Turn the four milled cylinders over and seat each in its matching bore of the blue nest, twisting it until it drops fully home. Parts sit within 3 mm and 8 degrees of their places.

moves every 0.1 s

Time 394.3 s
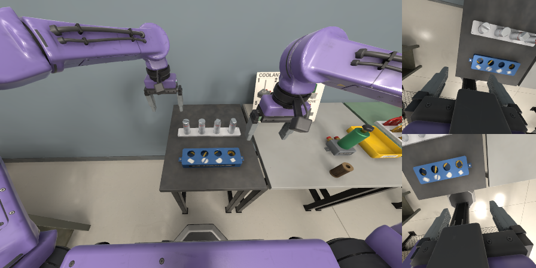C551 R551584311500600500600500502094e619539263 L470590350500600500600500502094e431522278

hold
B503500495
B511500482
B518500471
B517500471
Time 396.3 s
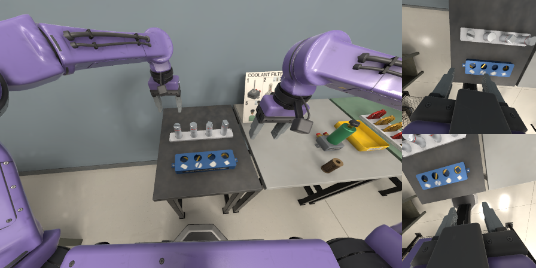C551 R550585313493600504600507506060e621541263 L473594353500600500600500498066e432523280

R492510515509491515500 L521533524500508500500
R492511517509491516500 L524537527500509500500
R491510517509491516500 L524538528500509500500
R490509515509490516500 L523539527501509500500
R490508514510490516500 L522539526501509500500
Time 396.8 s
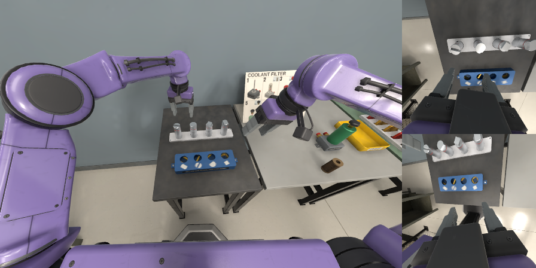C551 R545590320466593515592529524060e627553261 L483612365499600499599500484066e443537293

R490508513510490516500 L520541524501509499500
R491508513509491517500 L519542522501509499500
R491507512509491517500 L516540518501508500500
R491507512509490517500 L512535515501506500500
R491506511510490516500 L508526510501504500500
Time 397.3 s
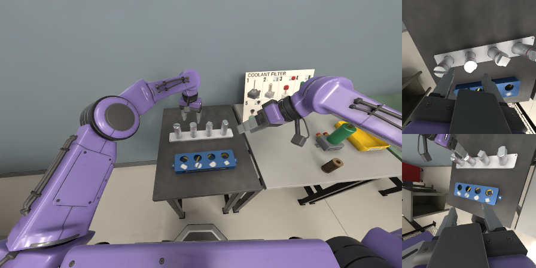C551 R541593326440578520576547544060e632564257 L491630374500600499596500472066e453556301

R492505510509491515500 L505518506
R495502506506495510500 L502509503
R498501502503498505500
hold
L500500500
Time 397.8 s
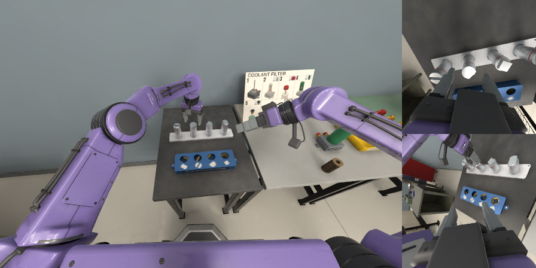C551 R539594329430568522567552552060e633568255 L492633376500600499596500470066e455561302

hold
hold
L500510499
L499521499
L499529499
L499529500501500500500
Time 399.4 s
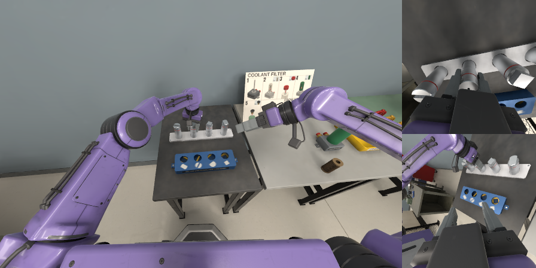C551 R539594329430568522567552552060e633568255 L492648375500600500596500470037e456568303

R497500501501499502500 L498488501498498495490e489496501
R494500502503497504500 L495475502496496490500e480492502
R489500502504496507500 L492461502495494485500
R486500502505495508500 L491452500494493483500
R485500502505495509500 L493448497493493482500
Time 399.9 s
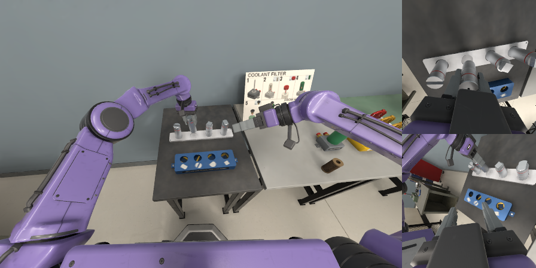C551 R535595330423561521559555559060e633569256 L489634375520598494596480479037e447563304

R486501503505495508500 L495450492493493482500
R487501503505495509500 L497455487493493481500
R486501503505495509500 L498459482492493481500
R486500502505495509500 L499464478492493481500
R486500502505495508500 L500469475492493481500
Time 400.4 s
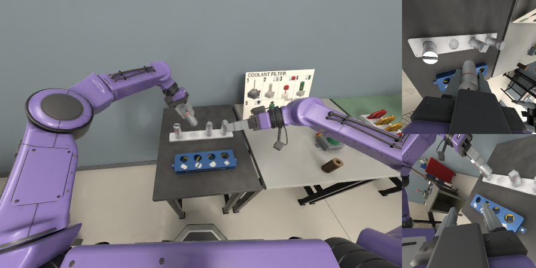C551 R528595331414547518546557568060e632570259 L488615368549586487587450494037e430553300

R486501502505495509500 L502473473493493481500
R486501503505496509500 L502476472493493481500e456494484
R486501503505496509500 L503478472492493481500e458499483
R487500502505495509500 L502480473492493481500e460503483
R487500502505495509500 L502481474492493481500e463506482
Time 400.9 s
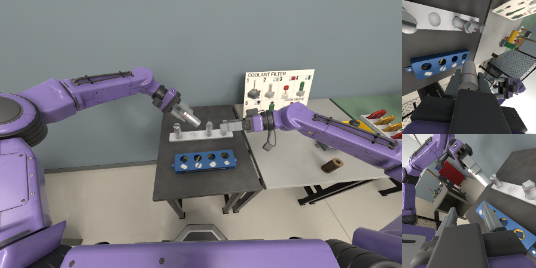C551 R522596333407533514532557576060e631572263 L489605356574566486567427511037e410550293

R487500502505495509500 L502482475493492481500
R486501502505495508500 L503484475493493481500
R486500502505495508500 L503485476493493481500
R487501502505495509500 L502487477492493481500
R487500502505495509500 L502489478492493481500
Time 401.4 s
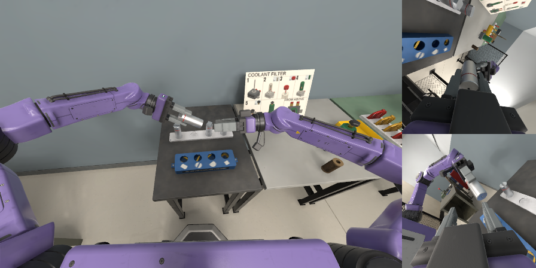C551 R515596334402519508517554582060e628576270 L491598344592539490540413527037e395555284

R487501502505495509500 L503491479493493481500
R487500502505495509500 L504492480493493481500
R489501502505495509500 L503494482493493481500
R491500502505496508500 L502497485493493482500
R493500501504496507500 L501500489494494484500
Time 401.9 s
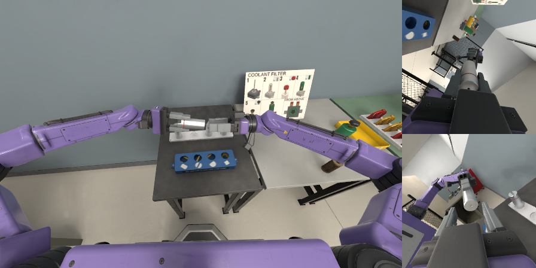C551 R510596335400505501503548587060e624582276 L492596336600509499509409541037e384566277

R495499500503497506500 L501501493495495488500
R498500499502498504500 L500500496497497493500
L500500498
L500499499500500499500
hold
hold
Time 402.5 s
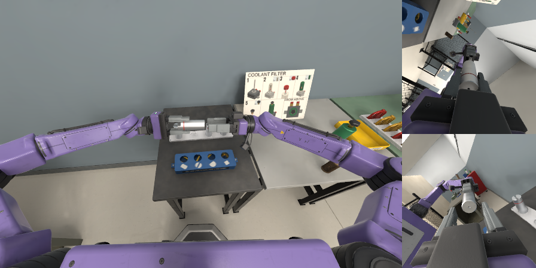C551 R509596335400500499499546589060e623584277 L492596335600501502499410544037e382571275

R491500499 L509499499500501499500
R484499499 L517499499
R481499499e492504510 L520499499
R486500499e493504508 L516499500500500499500
R491500499e496504504 L509499499
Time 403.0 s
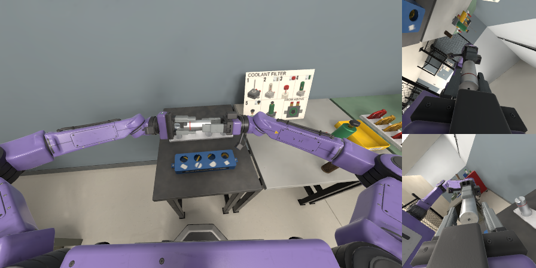C551 R503596335400500498499546589060e620585280 L499596335600500501499410544037e385571279

hold
L500499499
R500500499500500500460
R500500500500500500460
R500500500500500500460
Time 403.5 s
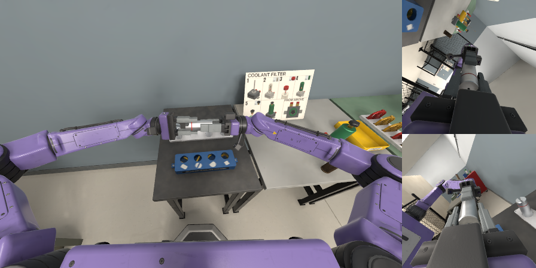C551 R502596335400500498499546589037e620586281 L499596335600499501499410544037e385572280

R501500500500500500490
R500500500500500500490 L500499499500500500522
R500500500500500500490 L500499499
hold
hold
R500498499500500499500 L498500500
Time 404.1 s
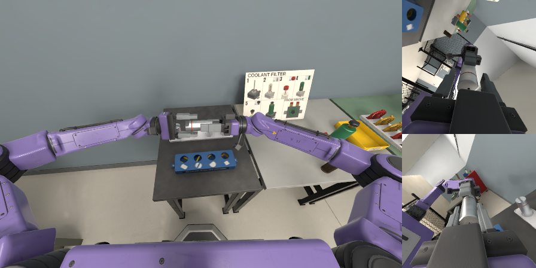C551 R502596335400500498499547589038e620586281 L499596335600499501499410544059e385572279

R500496499498502496500 L485500499
R501495498497503491500 L470500499
R504496497496504486500 L459499498
R508498496495505483500 L458499498501500500500
R515501497494506482500 L465500498506501500500
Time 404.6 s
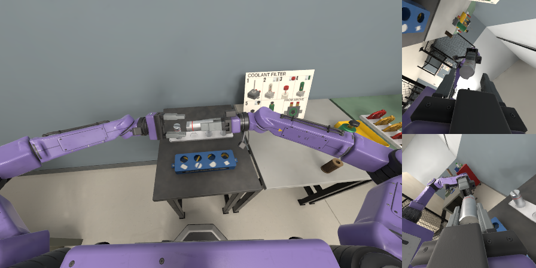C551 R504596334402517503511550586038e622577279 L486596334600499502499410544059e380571272

R520505497494506482500 L476500499511501500500
R522508498494506482500 L488500500516500500500
R522509499494506481500 L496500500520500501500
R520509499494506481500 L499500500522500501500
R518510499495506481500 L499499500522500501500
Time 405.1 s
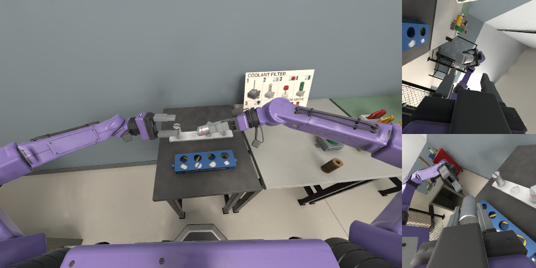C551 R513599333412547510536551578038e624563273 L480596334600500501500402519059e377573268

R516512498495506482500 L500499499521500500500e499508499
R515514499494506481500 L500500499521500500500
R512516499494506481500 L500500499521500500500
R510518500494506481500 L500500500522500500500
R507520500494506481500 L500500500522500501500
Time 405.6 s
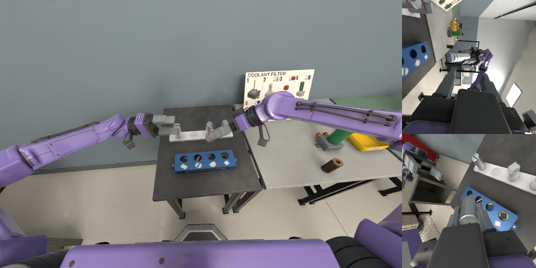C551 R520606333432572512558544569038e620550273 L480596334600500501500401483059e377575268

R506521501494506482500 L500500500521500501500
R503522500494506482500 L499500500521500500500
R501523500494506482500 L500500500521500500500
R498524501495506481500 L500500500522500500500
R496525501495506481500e455479519 L500499499522500501500
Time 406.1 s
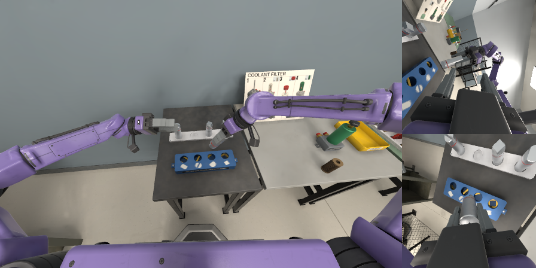C551 R521616333455589510575531559038e605536279 L480596334600500501500412453059e377577268

R493525501495506481500e452483520 L499500499521500501500
R492526501494506482500 L499500499521500501500
R491527502494506482500 L500500500521500500500
R491527502495506482500 L500499500521500500500
R492524501496505484500 L500500500518500500500
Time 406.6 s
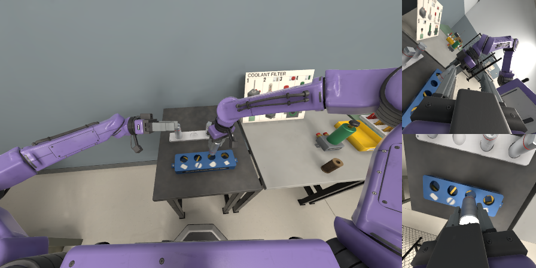C551 R518631334489599503587509548038e580532289 L480596334600500501501437423059e377578267

R493519501497505488500 L500500500514500500500
R497512500498503493500 L501500499509500500500
R499507500
R501503500
hold
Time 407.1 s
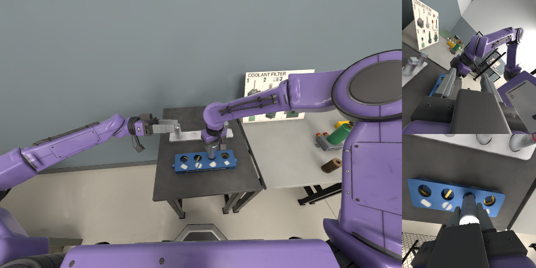C551 R516637335500600500590500544038e569533292 L480596334600500501501448414059e377578267

hold
hold
hold
hold
R500502500
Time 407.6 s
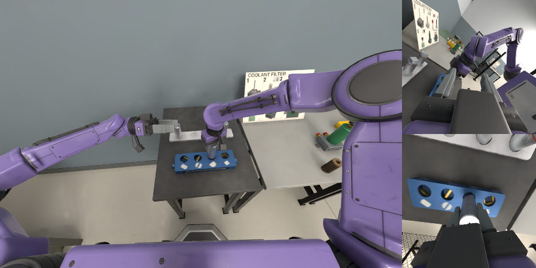C551 R516637335500600500590500544038e569533292 L480596334600500501501448415059e377578267

R500506499
R500509499501500500500
R501510499
R501510500500502501500
R501510500500505500500
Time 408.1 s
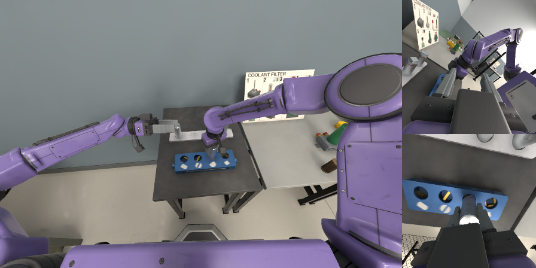C551 R516642335500600500591500542038e568535294 L480596334600500501501448415059e377578267

R500507500500510500500e496503502
R499504500500513500500
R499502500500515500500
R500502500500515500500
R500504499500510500500
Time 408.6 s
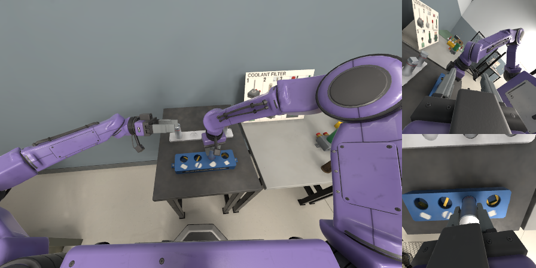C551 R516645335500600500598500522038e565535294 L480596334600500501501448415059e377578267

R500505499
R500506500
R500506500
hold
hold
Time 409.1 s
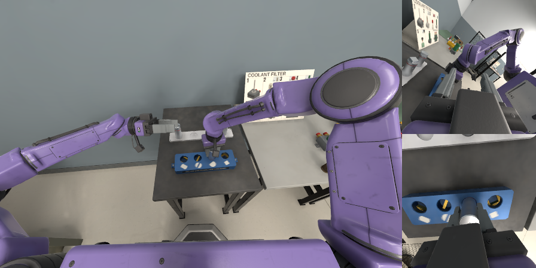C551 R516647335500600500598500520038e564536295 L480596334600500501501448415059e376578267

hold
hold
R500502499500500500519
hold
hold
R500500500
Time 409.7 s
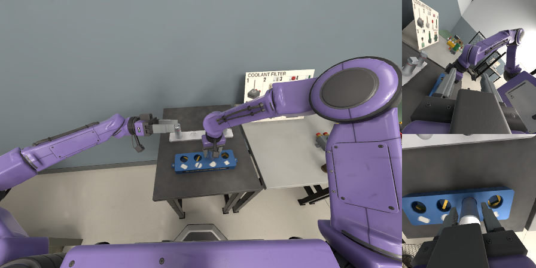C551 R516647335500600500598500520057e563536295 L480596334600500501501448415059e377578267

R500495500
R500486500
R500475500
R501467500
R503465507500499500500e513489491
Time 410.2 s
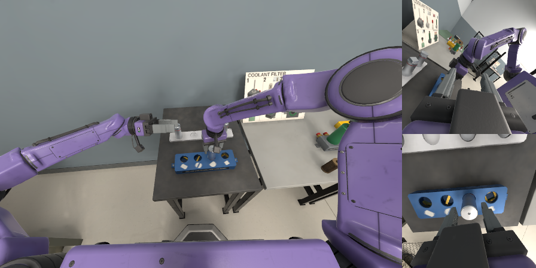C551 R516638335500600501598500520057e565532292 L480596334600500501501448415059e377578267

R508467518500498500500e515496496
R515476533500497500510e515506504
R521488544499496500500e511516511 L500500501
R524497550499496500500e508523517
R525500553500496500500e505527518
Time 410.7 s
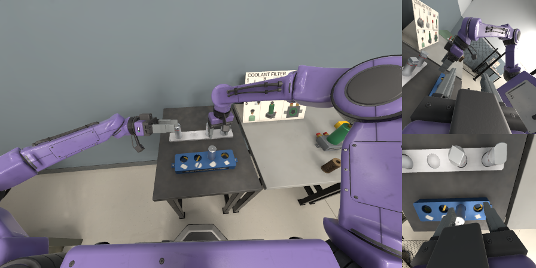C551 R524630352500600499597501526067e572536294 L480596334600500501501448415059e376579267

R525500553501496499500e502529518
R525501553501495499500e498531517
R523501549501496500500
R521502544501497500500
R515505533501498500500
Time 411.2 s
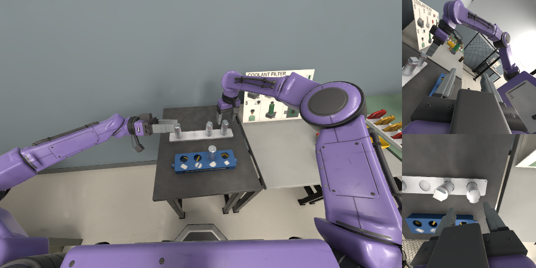C551 R535630376500600500595500532067e570550302 L479596334600500501501448415059e376578267

R509510520
R503510509
R501506503
R500502501
hold
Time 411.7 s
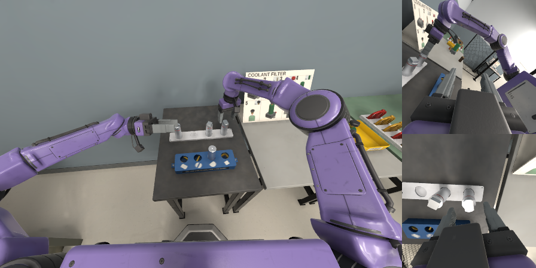C551 R537633379500600500595500532067e568556305 L480596334600500501501448415059e377578267

hold
R500510501
R500521501
R500530501
R500531500
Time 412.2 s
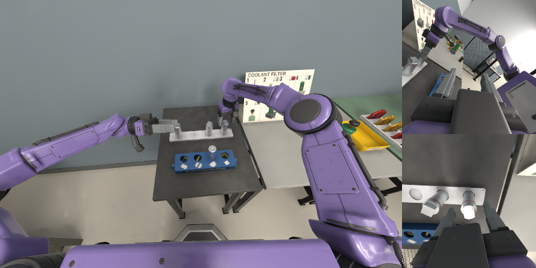C551 R537641380500600500595500532067e568559306 L480596334600500501501448415059e377578267

R500527500
R499521500500499500500
R500512500
hold
hold
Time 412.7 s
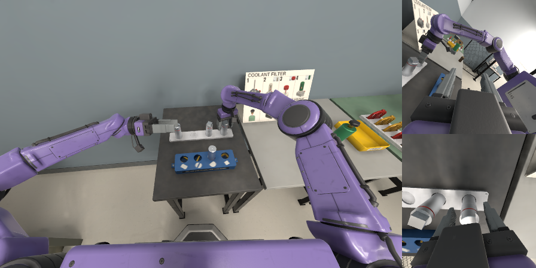C551 R537648380500600500594500533067e566564307 L480596334600500501501448415059e377578267

R500500499500501500460
R500500499500501500460
R500500500500500500460
R500499500500500500490
R500497500499500501490
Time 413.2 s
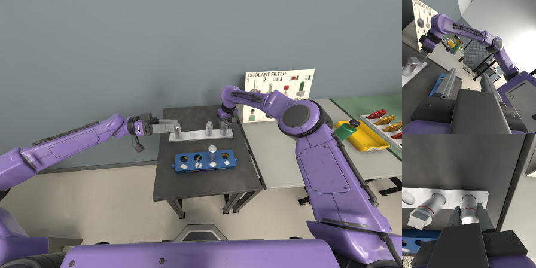C551 R537648380500600500595500533038e566564307 L480596334600500501501448415059e377578267

R502486501498502505490 L502500500
R505472502497503509500 L503500500
R506455501495505514500 L505500499
R505444498493506517500e523489495 L506499499
R501441493493507518500e526486493 L506499499
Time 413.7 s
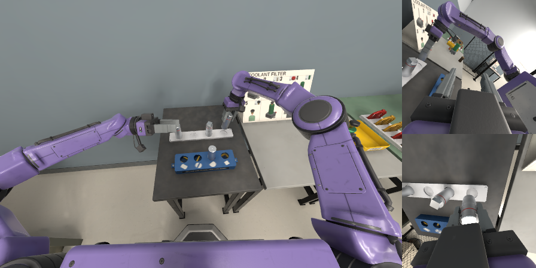C551 R538634380484598494595517526038e573560305 L481596334600500501501448415059e377578268

R495446487493507518500 L505500499
R489454480493507518500 L505500499
R484461475492506519500 L505500500
R480467472492506519500 L506500500
R479473470492506519500 L506500500
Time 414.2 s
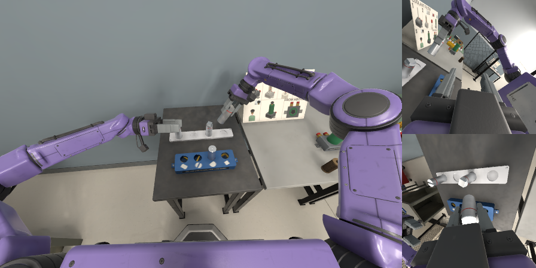C551 R532612369452587486586550511038e586553300 L484596334600500501501448415059e378578269

R479476470493507519500 L506500500
R480478470493507519500 L506500500
R480480471492507519500 L506500499
R481482472492506519500 L506499499
R482484473492506519500 L506499500
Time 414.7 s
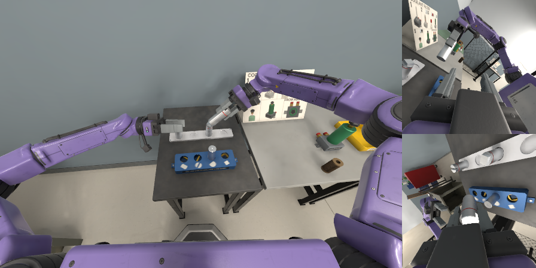C551 R523604356427566484567574495038e600551292 L487596334600500501501448415059e379578271

R483484474493506519500e528512486 L506500500
R484486475493507519500e527515486 L506500500
R484487475493507519500 L506500500
R484489476492506519500 L506500500
R485489477492506519500 L505500500500499500500
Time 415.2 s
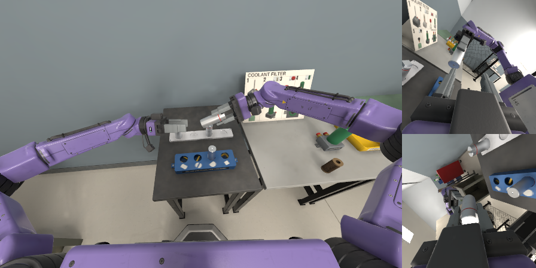C551 R515598345409539487541589479038e612557286 L490596335600500501501448415059e380579273

R486492479492506519500 L505500500
R487493480493507519500 L506500500
R489495482493507519500 L506499499
R491498484493507518500 L505500499
R494500488494506516500
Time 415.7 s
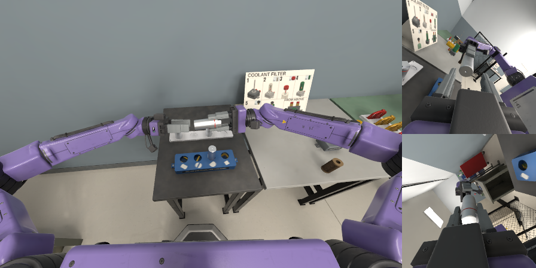C551 R509596336401509495510593466038e620568281 L492596335600500502501448415059e381579274

R496501492495504512500 L502500500
R498501496497502507500
hold
hold
R500499499500500501500
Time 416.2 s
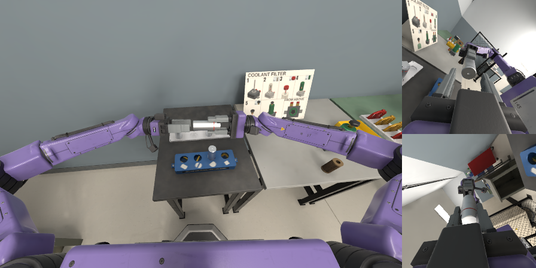C551 R509596335400501498502593462038e621573279 L493596335600500502502448415059e381579274

hold
hold
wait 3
R499498499
hold
hold
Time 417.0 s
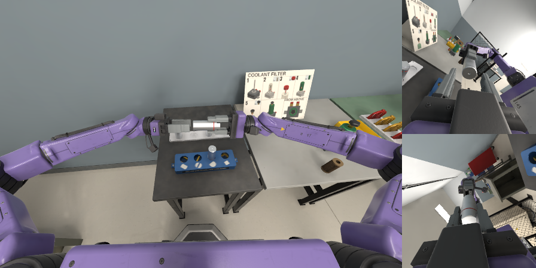C551 R509596335400500498501593462038e621573279 L493596335600500502501448415059e381579274

hold
R492500499 L508500500
R484500499500500501500 L515499500
R481500500 L518499499
R484500500 L514500500
R491499500 L508500499
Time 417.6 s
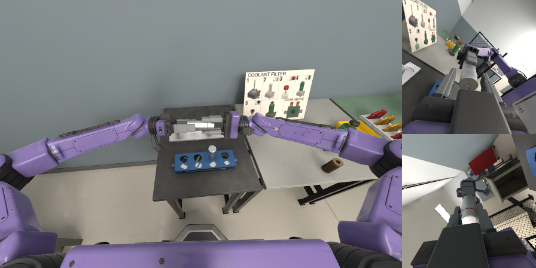C551 R503596335400500498501593462038e619573283 L498596334600500502501448415059e383579277

hold
hold
L500500499500500500460
L500500500500500500460
L500500500500500500460
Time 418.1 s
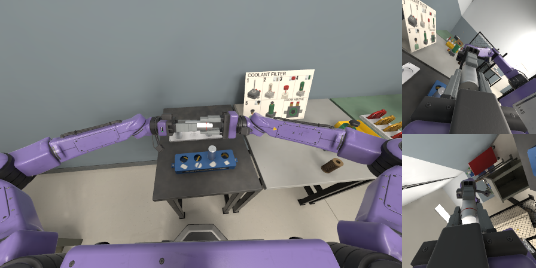C551 R502596335400500498501593462038e618573284 L499596335600500502501448415037e384579278

L500500500500500500490
R500499499500500500523 L500500499500500500490
L500500499500500500490
hold
L500498500
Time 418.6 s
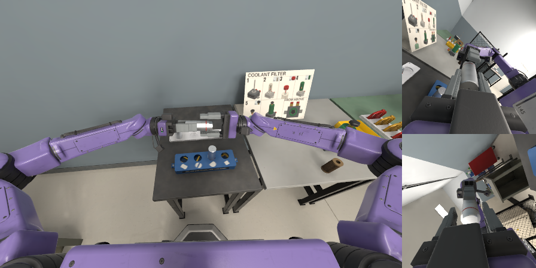C551 R502596335400500498501593462061e618573283 L499596335600500502502448415037e384579278

R502501500 L500498500500500501500
R515500500 L500496499498498504500
R530500500 L500495498496496509500
R541499499 L496495496494494513500
R543499499501500500500 L491497494492493516500
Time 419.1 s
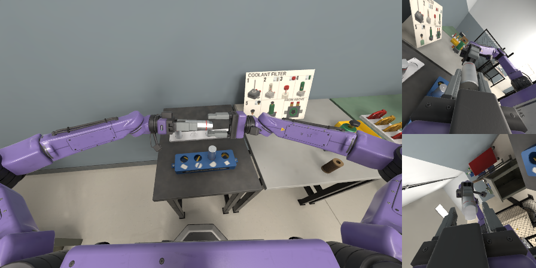C551 R511596335400500498500592462061e623573278 L499595334599511506511444418037e383573276

R536500499503500500500 L484501494492492517500
R525500500506500500500 L478504494492492518500
R513500500509500500500 L476507495492493518500
R504500500510500500500 L476507495491493518500
R501500500509500500500 L478508495491493518500
